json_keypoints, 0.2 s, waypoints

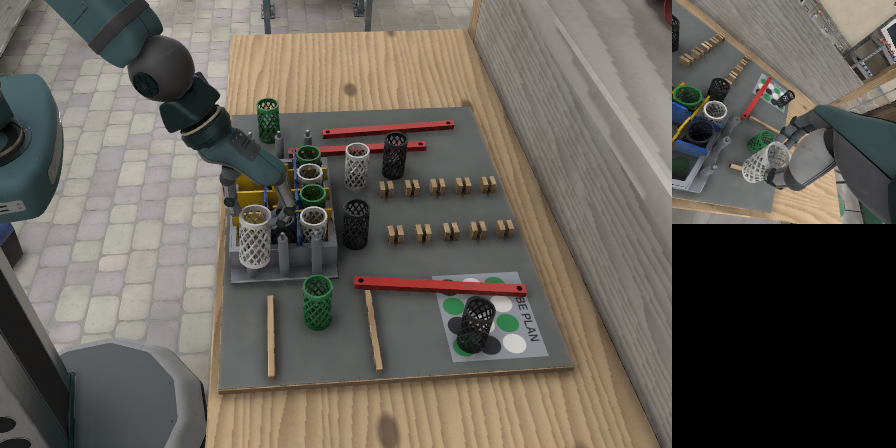R 437 -238 226, -9 -2 -100, 88 -48 -7, 39, tips 15 19 124, 24 72 125, 7 73 125. Base. Camera 372 -868 843, 19 67 -71, 97 -26 2
{"arm": {"points": [447.9, -234.9, 345.3, 411.2, -223.6, 227.8, 463.1, -251.6, 223.8], "thumb": [14.9, 18.6, 124.2], "index": [24.2, 72.1, 125.0], "middle": [6.7, 73.2, 124.8]}, "base": [0.0, 0.0, 0.000]}

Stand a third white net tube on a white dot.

{"arm": {"points": [476.8, -179.9, 343.9, 441.5, -177.1, 227.1, 483.1, -191.8, 222.6], "thumb": [15.3, 26.7, 123.1], "index": [23.7, 68.3, 124.3], "middle": [6.6, 70.1, 124.2]}}
